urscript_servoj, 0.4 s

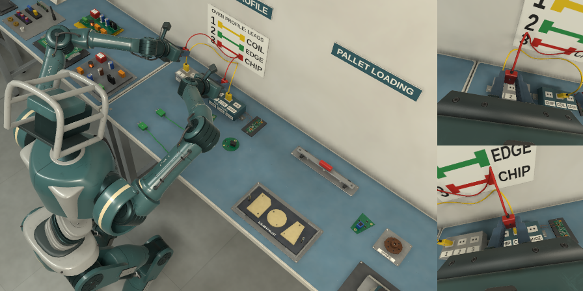R joints 123 12 -125 87 -121 53 94, 659 -48 989, 87 -1 -50, -1 -100 2, 23. L joints 123 32 -118 90 -112 53 70, 660 164 1021, 81 -1 -58, -1 -100 0, 23. Torso joints 257. Base. Camera -236 -825 2168, 45 40 -80, 68 -73 2
servoj([2.1522, 0.2027, -2.1879, 1.5125, -2.1071, 0.9228, 1.6324]) # right
rq_move(202) # right
servoj([2.1508, 0.5622, -2.0547, 1.5739, -1.9620, 0.9190, 1.2184]) # left
rq_move(202) # left
set_torso([0.257])
set_base([0.000, 0.000, 0.0000])

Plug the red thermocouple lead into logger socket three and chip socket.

servoj([2.0444, 0.1158, -2.2039, 1.4613, -2.2946, 0.9502, 1.8013]) # right
rq_move(255) # right
servoj([2.1484, 0.5910, -2.0951, 1.6526, -2.0859, 0.8892, 1.3394]) # left
rq_move(255) # left
set_base([0.000, 0.000, -0.0001])
